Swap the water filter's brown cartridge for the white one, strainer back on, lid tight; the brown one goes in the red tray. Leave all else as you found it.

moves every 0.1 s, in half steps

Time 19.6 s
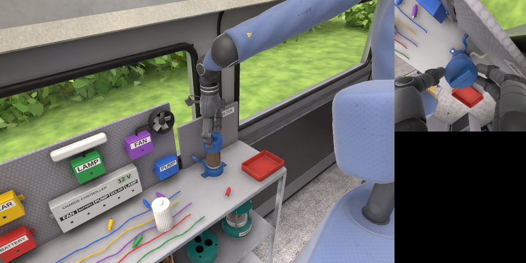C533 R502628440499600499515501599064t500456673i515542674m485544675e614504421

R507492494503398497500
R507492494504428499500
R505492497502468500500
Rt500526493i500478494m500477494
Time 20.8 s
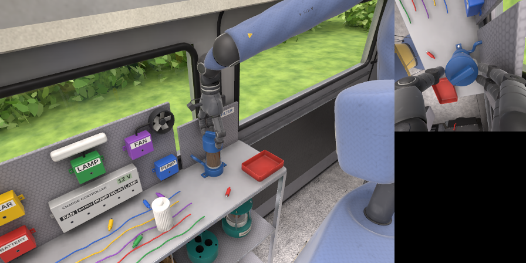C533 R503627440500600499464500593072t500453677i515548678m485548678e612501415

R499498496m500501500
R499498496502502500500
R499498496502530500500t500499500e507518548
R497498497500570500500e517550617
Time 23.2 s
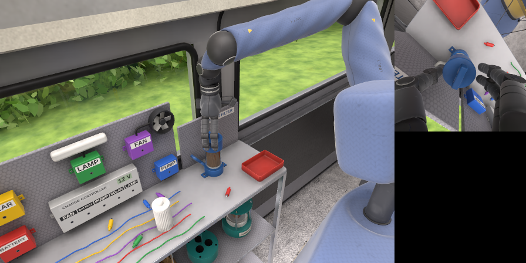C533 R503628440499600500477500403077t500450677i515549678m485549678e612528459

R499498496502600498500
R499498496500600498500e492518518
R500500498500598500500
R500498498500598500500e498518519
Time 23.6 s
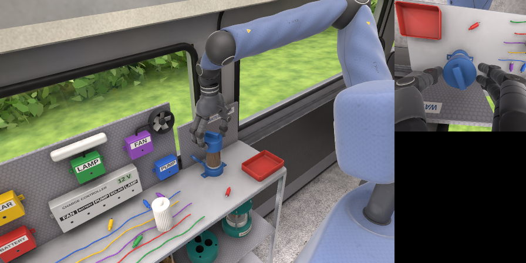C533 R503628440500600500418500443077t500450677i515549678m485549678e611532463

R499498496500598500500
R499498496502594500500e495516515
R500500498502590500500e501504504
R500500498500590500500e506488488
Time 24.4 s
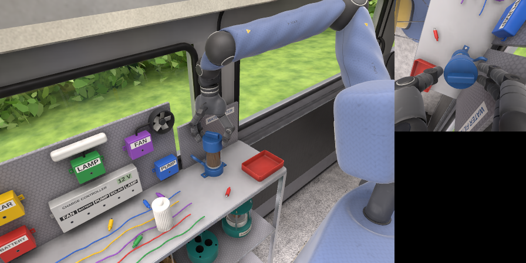C533 R503628440500600500413500549077t500450677i515549678m485549678e610533464

hold
hold
Rt500505496i500495496m500495497
hold
Rt500505494i500494494m500493493
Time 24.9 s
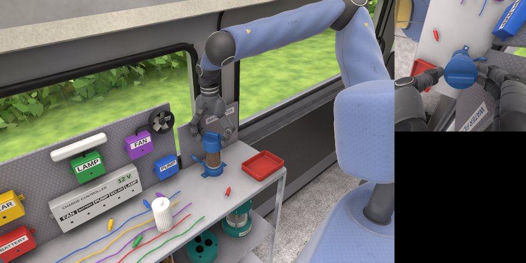C533 R503628440500600500413500549069t500453674i515545675m485546676e610533464

Rt500502498i500496495m500499500
Rt500509500i500494500m500493500
Rt500520498i500487501m500485500
Rt500529494i500480499m500478497
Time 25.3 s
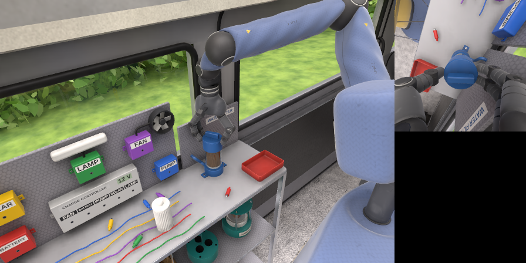C533 R503628440500600500413500549065t500456673i515543674m485544675e610533464

Ri500479497m500478496
R500498498500482500500t500527492i500479496m500478495
R500496498500444500500
R500496498500414500500e503486487
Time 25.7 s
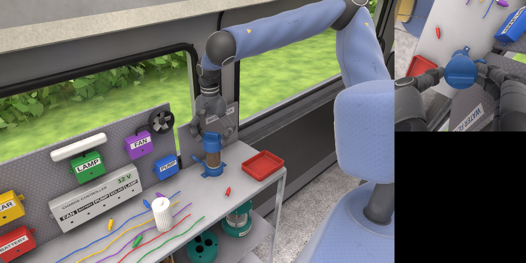C533 R503628440500600500405500533064t500456673i515542674m485544676e611533464

R500496498500402500500
R500496498500400500500e504482483
R497496497500400500500
R497496497500400500500e502484481
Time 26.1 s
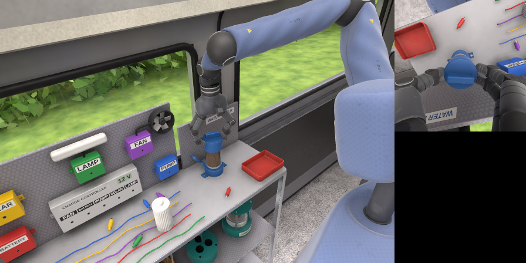C533 R503628440500600500407500462064t500456673i515542674m485543675e612529460

R497496497500400500500
R497494497500402500500e503482479
R497494495500402502500
R497494495500400502500e506482480
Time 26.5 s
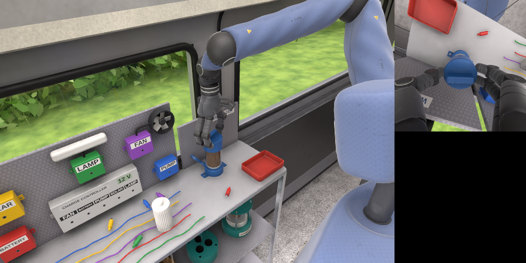C533 R503628441500600500455500411064t500455673i515541674m485542675e613525456

R497494495500400500500i500482496m500480495
R495494495500400500500e503482477
R494494493500400500500
R496494493500400502500e505484478
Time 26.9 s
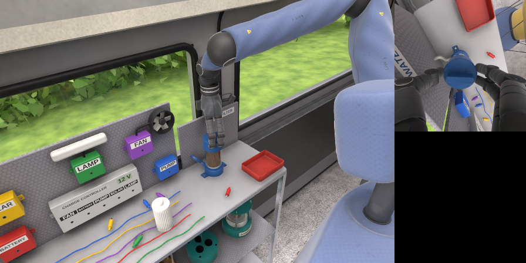C533 R503628441501600500526500403064t500455673i515541675m485542675e613521451

R496494493498400502500e508484480
R496492493498400500500e505484478
R496492491500400500500e503484477
R498492490500402500500e503484477
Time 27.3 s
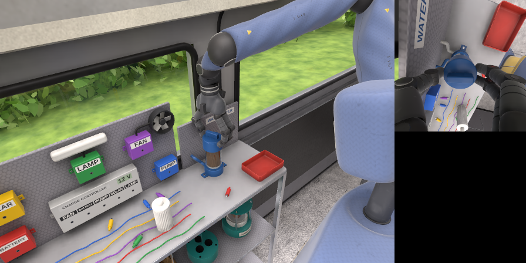C533 R503628441500600501583500445064t500455673i515541675m485542675e614517446

R498492490498400500500e502482475
R498492490498398500500e502482473
R500492490498398500500e502482471
R500492490500396500500
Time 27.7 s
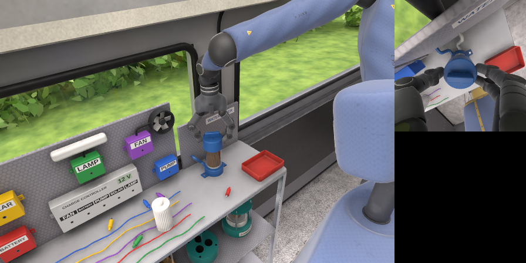C533 R502628441500600500599500515064t500455673i515541675m485542675e614513439

R500492490500396500500
R502490489500396500500e499480467
R502490491500396500500e500480463
R502490491500396500500e498480466
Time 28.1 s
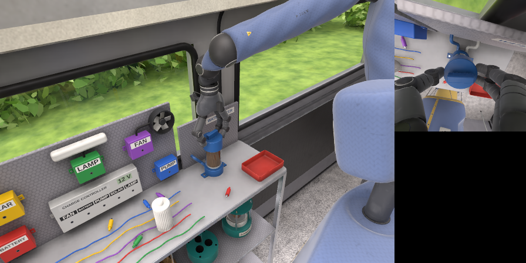C533 R502628441500600501562500579064t500456673i515542675m485543676e614509432

R505490493498396498500i500480495e498482466
R505490493500396498500e496482464
R503490495500396500500e497482462
R503490495500406500500e496484466
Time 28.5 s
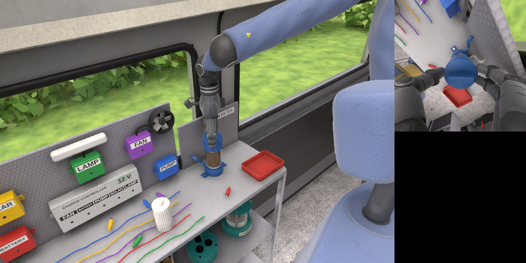C533 R502628440500600500490500600064t500456673i515542675m485543676e613505425

R503490495500442500500e497490478
R503490497
hold
hold
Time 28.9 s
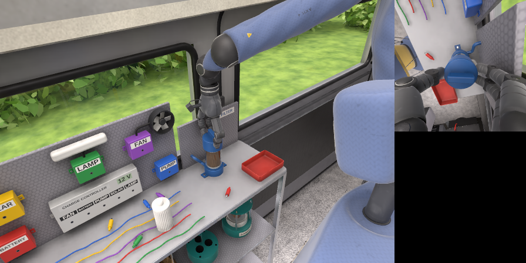C533 R502628440499600500465499594064t500456673i515543675m485544676e613504422

Rt500519495i500485497m500485497
Rt500506499i500496499m500495499
Rt500499502i500501502m500501502
Rt500498503i500502503m500502502
Rt500497503i500502503m500502502
hold
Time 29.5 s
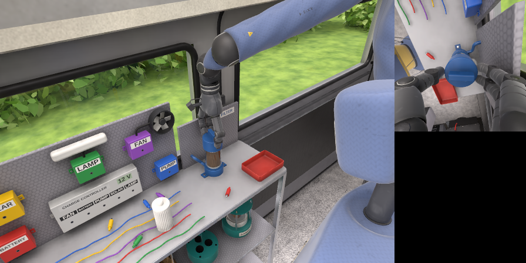C533 R503627440499600500466499594071t500453676i515546677m485547678e614504422

Rt500499500
hold
Rt500499500i500501500
Rt500498500i500502500m500501500
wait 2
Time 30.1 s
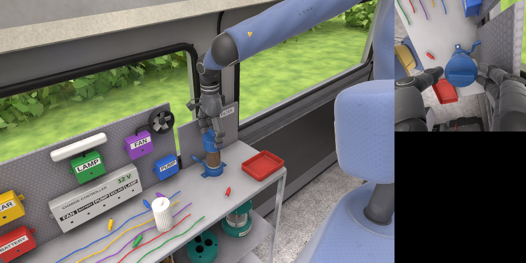C533 R503627440500600500466500594074t500451676i515548678m485548678e613504422

R499498496500508500500t500499500i500501500m500501500e500508518
R499498496500544500500e505536575
R500500498500580500500e506566624
R500500500500596498500e502562606
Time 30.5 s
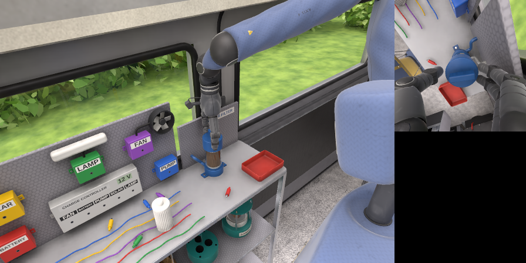C533 R503627440499600500495500600076t500450676i515548678m485549678e615511435

R500498498500598498500
R498496492502598500500
R499496494502598500500e497518530
R500500498500600500500
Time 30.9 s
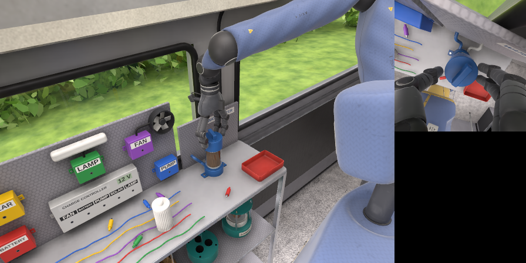C533 R503627440500600500563500578076t500450676i515548678m485549678e614517445

R500500498500600500500e496520528
R500500498500598498500
R499496496500598498500
R499498496500598500500e497518523
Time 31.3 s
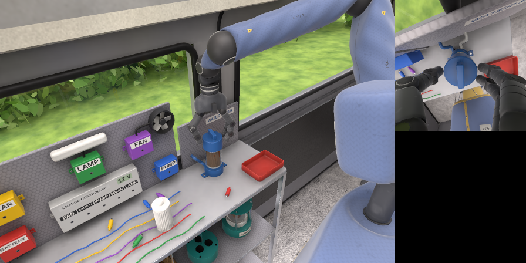C533 R503627440500600500599500516076t500450676i515548678m485549678e614521451

R500500498502598500500
R500498498502598500500e496514517
R499498496500596500500e498508511
R501498496500592500500
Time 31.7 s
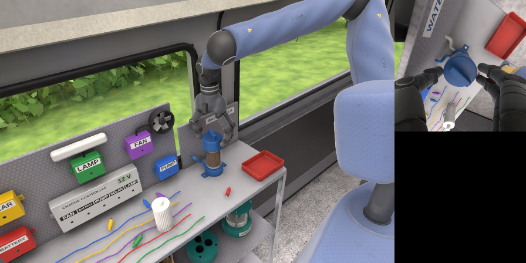C533 R503627440500600500585500447076t500450676i515548678m485549678e613524454

R502498498500592500500e498514517
R500500498500596500500
R499498496500598500500
R500498498500598498500e492518518
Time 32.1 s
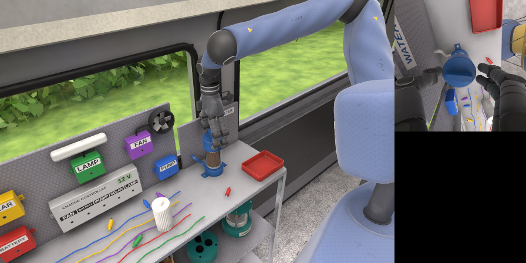C533 R503627440499600500531500405076t500450676i515548678m485549678e613527458

R500498498502598498500
R499498496502600500500e494516518
R499500496500600500500
R500500498500598500500e496518519
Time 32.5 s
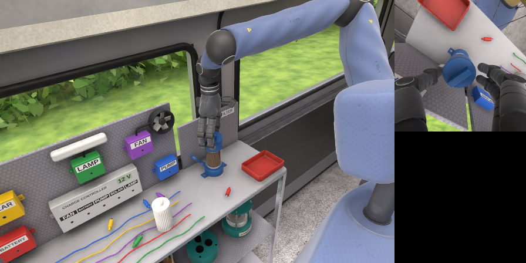C533 R503627440500600500460500409076t500450676i515548678m485549678e611530462

R500500498500598500500
R499498496500598500500e495516515
R499498496500598500500
R499496496500598500500e502498498
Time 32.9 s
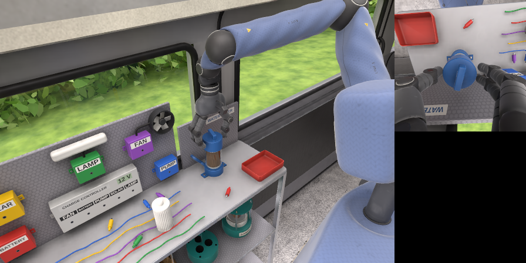C533 R503627440500600500409500458076t500450676i515548678m485549678e610533465

R500498498500594500500e504488489
R501498496502592500500
R501498496500594500500e497514513
R500500500500592500500
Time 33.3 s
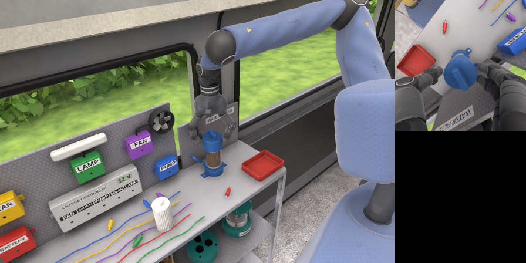C533 R503628440500600500403500526076t500450676i515548678m485549678e610533464

R500498500500562500500
R499498496500524500500
R499498496500504500500
hold
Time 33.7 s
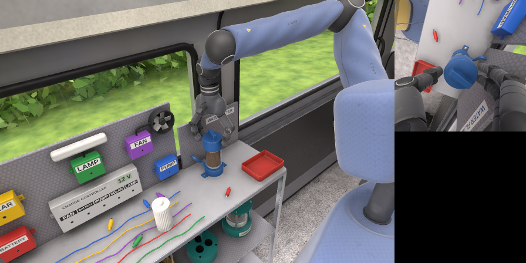C533 R503628440500600500414500552076t500450676i515548678m485549678e610535466

Rt500503499i500497498m500497498
Rt500505496i500495495m500495495
Rt500505496i500494493m500494494
Rt500505493i500495493m500499500
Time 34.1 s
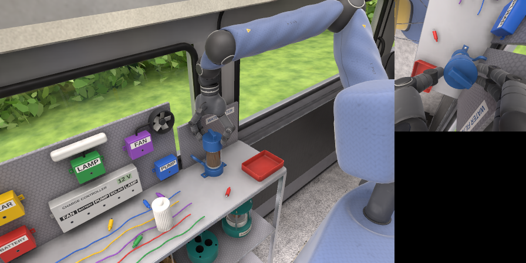C533 R503628440500600500414500551068t500454673i515543672m485545673e610535466

Rt500504500i500498500m500497500
Rt500515499i500491501m500488499
Rt500525497i500483500m500480496
R499496496t500528493i500480497m500477495
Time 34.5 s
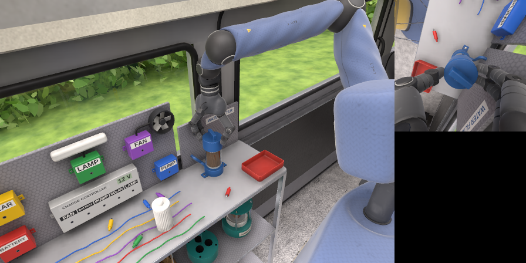C533 R503628440500600500414500551064t500456673i515542673m485544675e610535466

R499496496500496500500t500527492i500480496m500477494
R499496496500464500500e502492491
R499496496500426500500m500478494
R499494496500406500500e505484485
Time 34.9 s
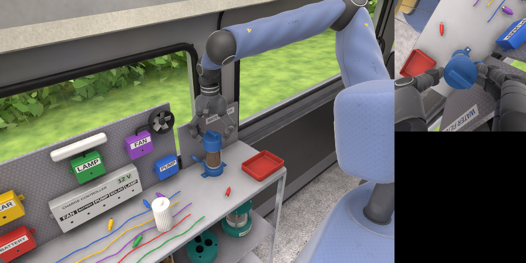C533 R503628440500600500402500519064t500456673i515542673m485543674e611533465

R499494496500400500500
R499494496502400500500e504482483
R499494496500400500500
R497494495500400500500e504484481
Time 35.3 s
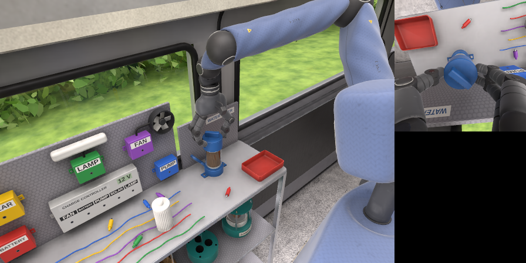C533 R503628441500600499414500448064t500456673i515541673m485543674e612530461

R497494495500402500500
R497492495502402500500e504482481
R497492495500400500500e506482482
R499492494500400502500e508482482
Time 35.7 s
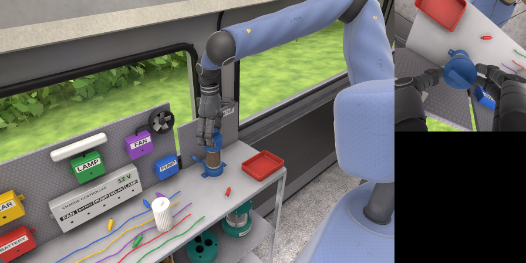C533 R503628441500600500470500404064t500455673i515541673m485542674e612526457

R499492494500402502500e508484482
R499492494500402500500e506484480
R496492493500400500500e505484478
R496492493500400500500e505484478
